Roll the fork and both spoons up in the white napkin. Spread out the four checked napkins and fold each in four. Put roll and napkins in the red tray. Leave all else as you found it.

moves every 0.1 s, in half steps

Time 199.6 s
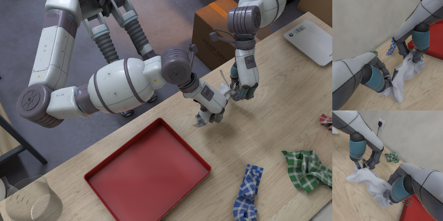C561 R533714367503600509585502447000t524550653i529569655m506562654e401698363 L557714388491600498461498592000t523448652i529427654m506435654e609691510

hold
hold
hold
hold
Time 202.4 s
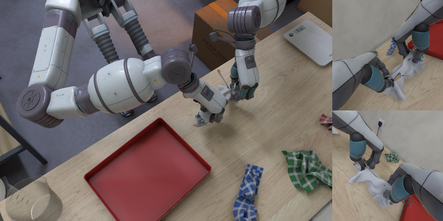C561 R533715367503600509585502447000t524550653i529569655m506562654e401698363 L557714388491600498461498592000t523448652i529427654m506435654e609692510

R504514498 L504516498
R504518498 L504518498
R504520498 L504522498
R504520498 L506522499
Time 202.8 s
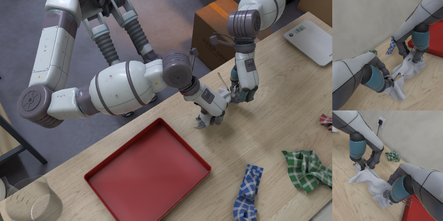C561 R533718367503600509585502447000t524550653i529569655m506562654e401699363 L558718388491600498461498592000t523448652i529427654m506435654e609694511

R504520498 L506522499
R504520498 L504518496
R504514498 L504514498
R502510498 L502510498
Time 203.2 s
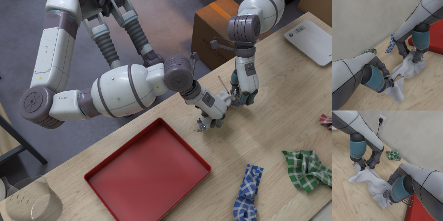C561 R534722366503600509585502447000t524550653i529569655m506562654e401701364 L559722387491600498461498592000t523448652i529427654m506435654e608696512

R502506500 L502506500
R500502500
hold
hold
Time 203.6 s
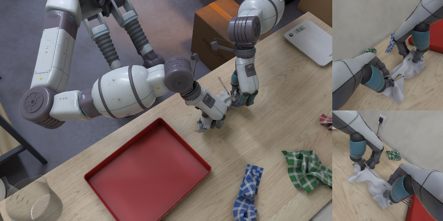C561 R535723366503600509585502447000t524550653i529569655m506562654e401701364 L559723387491600498461498592000t523448652i529427654m506435654e608696512

hold
R500502500 L500502500
R500504500 L500504500
R500506498 L500506500
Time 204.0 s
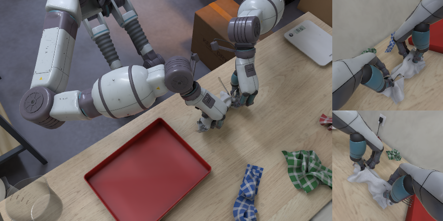C561 R535723366503600509585502447000t524550653i529569655m506562654e401702364 L559723387491600498461498592000t523448652i529427654m506435654e608696512

R502506498 L500508498e502496502
R502508498 L502508498
R502510500 L502508498
R500510498 L502510498
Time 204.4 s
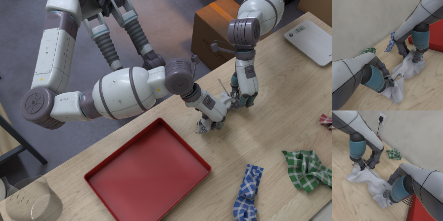C561 R535725366503600509585502447000t524550653i529569655m506562654e401703364 L560725387491600498461498592000t523448652i529427654m506435654e609696512

R502510498 L502512498
R502510498 L502512498
R502512498 L502512498
R500512498 L502512498
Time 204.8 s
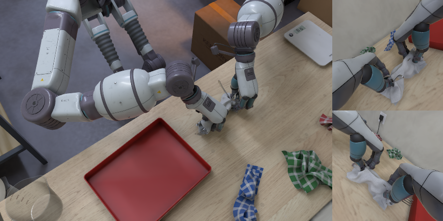C561 R535728365503600509585502447000t524550653i529569655m506562654e401704364 L560727386491600498461498592000t523448652i529427654m506435654e608698512

R500512498 L500510498
R500510498 L500510500
R502510498 L502510500
R502508498e496498500 L502510500
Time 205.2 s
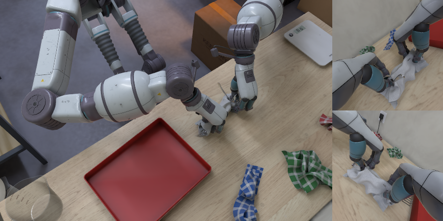C561 R536730365503600509585502447000t524550653i529569655m506562654e401705365 L560730386491600498461498592000t523448652i529427654m506435654e608699513

R502506498 L502508498
R500504498 L500506498
hold
hold
